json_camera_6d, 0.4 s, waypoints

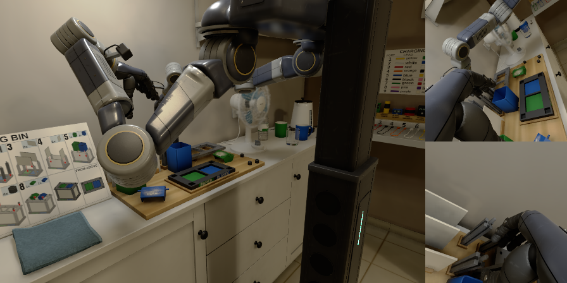R -217 -79 1110, 2 96 27, -57 -21 79, 42, tips 15 18 124, 21 76 125, 4 75 125, -12 76 122, -27 78 109. L -197 -104 729, 16 83 53, -43 54 -72, 96, tips 15 12 123, 21 -106 124, 4 -106 125, -13 -107 122, -28 -104 102. Base. Camera 449, -2 -96 -27
{"right": {"position": [-0.217, -0.079, 1.110], "rotation": [-0.821, 0.171, -0.545, -0.570, -0.211, 0.794], "gripper": 0.042, "thumb": [0.015, 0.018, 0.124], "index": [0.021, 0.076, 0.125], "middle": [0.004, 0.075, 0.125], "ring": [-0.012, 0.076, 0.122], "little": [-0.027, 0.078, 0.109]}, "left": {"position": [-0.197, -0.104, 0.729], "rotation": [0.889, 0.106, -0.446, -0.428, 0.540, -0.725], "gripper": 0.096, "thumb": [0.015, 0.012, 0.123], "index": [0.021, -0.106, 0.124], "middle": [0.004, -0.106, 0.125], "ring": [-0.013, -0.107, 0.122], "little": [-0.028, -0.104, 0.102]}, "base": [0.000, 0.000, 0.000]}

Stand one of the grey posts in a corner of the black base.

{"right": {"position": [-0.215, -0.030, 1.124], "rotation": [-0.821, 0.171, -0.544, -0.570, -0.211, 0.794], "gripper": 0.042, "thumb": [0.015, 0.018, 0.124], "index": [0.021, 0.075, 0.125], "middle": [0.004, 0.075, 0.125], "ring": [-0.012, 0.076, 0.122], "little": [-0.027, 0.078, 0.109]}, "left": {"position": [-0.198, -0.104, 0.728], "rotation": [0.889, 0.107, -0.445, -0.428, 0.541, -0.724], "gripper": 0.096, "thumb": [0.015, 0.012, 0.123], "index": [0.021, -0.106, 0.124], "middle": [0.004, -0.106, 0.125], "ring": [-0.013, -0.107, 0.122], "little": [-0.028, -0.104, 0.102]}, "base": [0.000, 0.000, 0.000]}
